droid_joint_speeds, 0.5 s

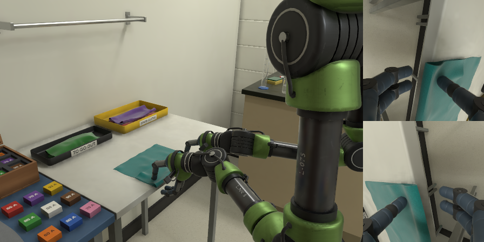R joints -26 -19 114 -60 -34 -115, 505 -113 -5, 61 0 -79, -79 9 -61, 47, tips 0 -33 146, 12 31 147, -12 31 147. L joints -34 -16 112 -63 -40 -111, 503 71 -3, 62 -1 -79, 79 8 61, 35, tips 0 28 145, 12 -24 146, -12 -23 146. Torso joints 610. Base. Camera -16 733 549, 52 -77 -37, -82 -57 2

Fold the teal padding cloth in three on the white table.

[-0.06, -0.08, -0.01, -0.43, 0.04, 0.44, 0.69, 0.000, -0.015, 0.001, 0.000, -0.015, -0.001, 0.000, -0.014, 0.001, -0.07, -0.07, -0.03, -0.39, 0.03, 0.37, 0.79, 0.000, -0.019, -0.002, 0.000, 0.010, 0.000, 0.000, 0.010, 0.000, 0.000, 0.000, 0.000, 0.000]
